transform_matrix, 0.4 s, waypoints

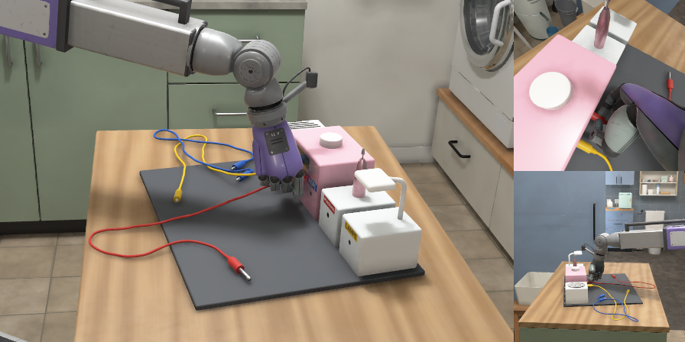R 738 -220 44, 15 51 -84, 19 -85 -49, 0, tips 18 37 105, 20 58 104, 7 33 70, -8 29 64, -17 31 57. Base. Camera 541 -1441 675, 10 89 -44, 99 -9 4
matrix: 0.970 0.191 0.154 0.738 0.086 -0.853 0.514 -0.220 0.229 -0.485 -0.844 0.044; gripper: 0.000; thumb: 0.018 0.037 0.105; index: 0.020 0.058 0.104; middle: 0.007 0.033 0.070; ring: -0.008 0.029 0.064; little: -0.017 0.031 0.057
base: 0.000 0.000 0.000

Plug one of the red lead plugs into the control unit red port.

matrix: 0.975 0.178 0.132 0.741 0.069 -0.810 0.583 -0.219 0.210 -0.559 -0.802 0.044; thumb: 0.022 0.056 0.089; index: 0.023 0.041 0.092; middle: 0.007 0.032 0.070; ring: -0.009 0.028 0.064; little: -0.016 0.031 0.058
